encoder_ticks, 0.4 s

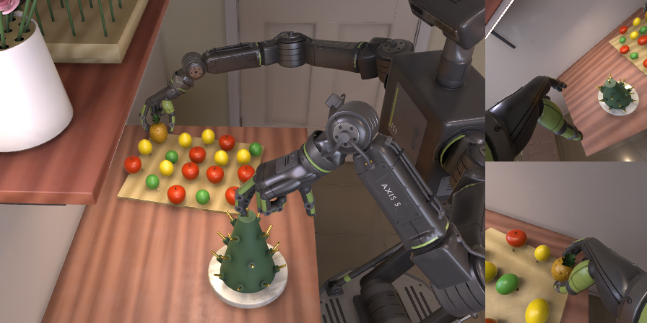R joints 73 47 -72 54 77 -46 31, 683 -394 59, 12 32 -94, 94 -33 1, 57, tips 15 10 125, 24 81 125, 6 81 125, -10 40 66, -22 39 60. L joints 101 57 -56 100 86 -99 26, 471 279 362, 0 0 -100, -96 26 0, 96, tips 15 11 123, 24 -105 124, 6 -105 125, -10 -40 66, -21 -39 60. Torso joints 407. Base. Camera 623 878 1015, -11 -74 -66, -99 17 -2
2879,2587,1234,2661,2926,1525,2400,57,15,10,125,24,81,125,6,81,125,-10,40,66,-22,39,60,3201,2701,1409,3184,3029,923,2346,96,15,11,123,24,-105,124,6,-105,125,-10,-40,66,-21,-39,60,407,0,0,2048

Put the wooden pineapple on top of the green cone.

2870,2584,1234,2655,2927,1535,2396,44,15,15,125,24,74,125,6,74,125,-10,40,66,-21,39,60,3201,2701,1409,3185,3029,923,2347,96,15,12,123,24,-106,124,6,-105,125,-10,-40,66,-21,-39,60,407,0,0,2048
